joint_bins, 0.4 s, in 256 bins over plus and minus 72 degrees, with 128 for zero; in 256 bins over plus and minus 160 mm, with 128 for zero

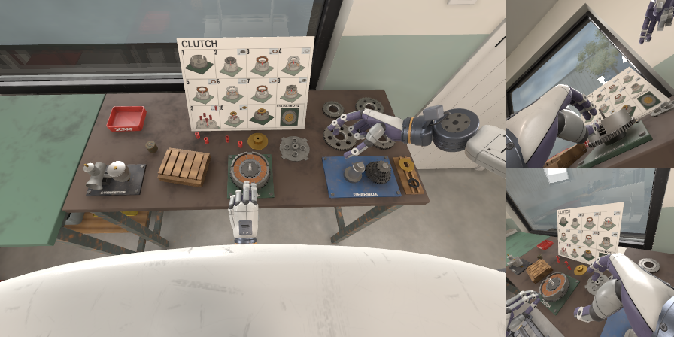R joints 20 75 -44 108 128 -32 -8, 455 -240 201, -19 74 -64, 97 25 0, 66, tips 15 4 125, 22 91 126, 6 78 123, -10 40 66, -21 39 60. L joints -6 13 -66 85 66 76 -62, 378 -1 69, 94 -1 -34, -34 -2 -94, 12, tips 15 -34 124, 23 -61 126, 6 -60 125, -10 -41 65, -22 -40 58. Torso joints 849. Base. Head -1 62. Camera 115 -2 692, 47 -1 -88, -2 -100 0

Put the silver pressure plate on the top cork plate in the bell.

128 128 128 128 128 128 128 190 128 119 127 124 136 127 129 111 100 128 128 128 128 128 128 128 128 128 128 128 128 128 31 128 128 128 128 128 128 128 128 128 128 129 129 129 128 129 128 128 128 128 128 128
